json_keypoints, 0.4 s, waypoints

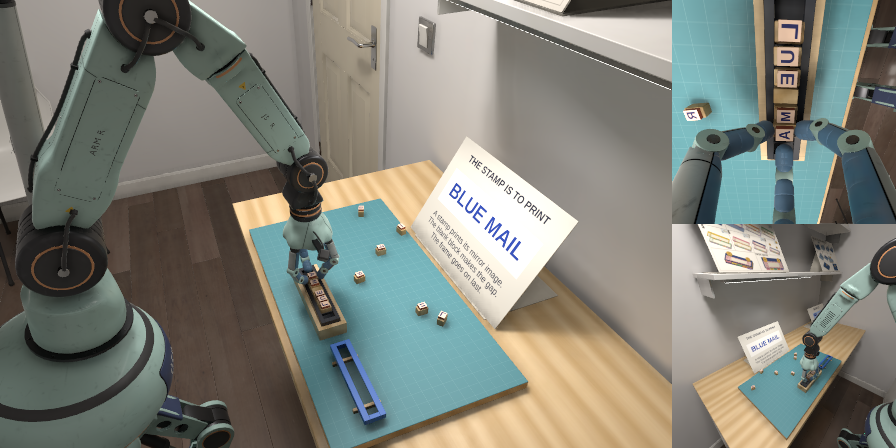R 363 33 73, 0 1 -100, -88 48 0, 20, tips 0 -19 146, 17 10 146, -13 8 144. Base. Camera 169 -698 755, 26 76 -60, 94 -35 -3
{"arm": {"points": [363.7, 32.2, 192.9, 380.9, 23.4, 72.8, 345.9, 42.4, 73.0], "thumb": [0.0, -18.9, 146.1], "index": [16.9, 10.5, 146.1], "middle": [-12.8, 7.8, 144.5]}, "base": [0.0, 0.0, 0.000]}

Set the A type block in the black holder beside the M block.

{"arm": {"points": [363.7, 32.4, 189.2, 374.6, 27.0, 69.2, 352.4, 39.0, 69.3], "thumb": [0.0, -14.9, 144.6], "index": [13.4, 5.2, 144.1], "middle": [-12.7, 7.8, 144.5]}}
